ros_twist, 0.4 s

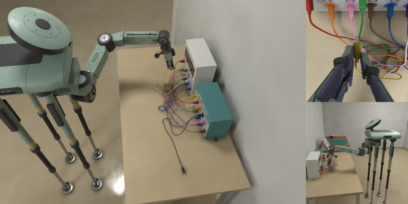R 782 241 140, 24 -1 -97, -2 -100 1, 12. Base. Camera 493 -907 1175, 9 63 -77, 99 -14 0

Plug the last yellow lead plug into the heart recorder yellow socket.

twist: {linear: {x: 0.124, y: 0.077, z: -0.040}, angular: {x: 0.00, y: 0.00, z: 0.05}}
gripper: {position: 0.000}
cmd_vel: {linear: {x: 0.000, y: 0.000}, angular: {z: 0.000}}
